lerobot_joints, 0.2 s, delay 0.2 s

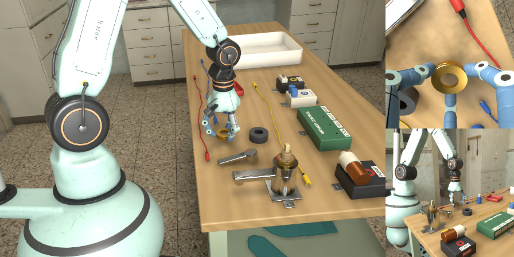R joints 55 18 125 14 33 -101, 202 -315 34, -1 1 -100, 82 57 0, 43, tips 0 -30 146, 25 15 146, -25 16 146. Torso joints 246. Base. Camera -596 -329 562, 84 11 -54, 9 -99 -7
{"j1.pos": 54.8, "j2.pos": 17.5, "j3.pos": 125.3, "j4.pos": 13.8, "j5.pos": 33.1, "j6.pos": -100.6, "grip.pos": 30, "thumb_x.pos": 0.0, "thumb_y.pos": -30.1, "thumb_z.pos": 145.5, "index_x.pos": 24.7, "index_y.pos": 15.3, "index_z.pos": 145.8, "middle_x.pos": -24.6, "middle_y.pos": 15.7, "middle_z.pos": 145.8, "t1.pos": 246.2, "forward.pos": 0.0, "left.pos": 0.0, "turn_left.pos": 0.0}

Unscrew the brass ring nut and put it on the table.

{"j1.pos": 54.4, "j2.pos": 20.2, "j3.pos": 125.9, "j4.pos": 15.2, "j5.pos": 29.7, "j6.pos": -102.0, "grip.pos": 21, "thumb_x.pos": 0.0, "thumb_y.pos": -28.1, "thumb_z.pos": 145.1, "index_x.pos": 21.7, "index_y.pos": 13.3, "index_z.pos": 144.8, "middle_x.pos": -21.7, "middle_y.pos": 13.7, "middle_z.pos": 144.8, "t1.pos": 246.2, "forward.pos": -0.3, "left.pos": 0.0, "turn_left.pos": 0.0}
